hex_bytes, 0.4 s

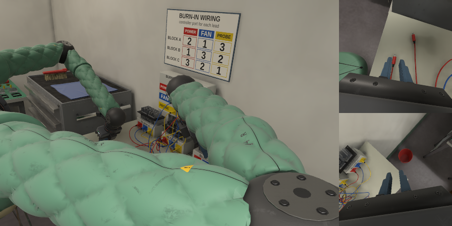R 134 387 635, 42 91 6, 13 0 -99, 20. L -291 618 1062, -40 82 41, 71 0 71, 20. Base. Camera 1476, 2 39 92, 100 -6 0

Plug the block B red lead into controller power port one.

7FD7FC7FB800800800D057EE7FD8358157FB7E1D08800800800
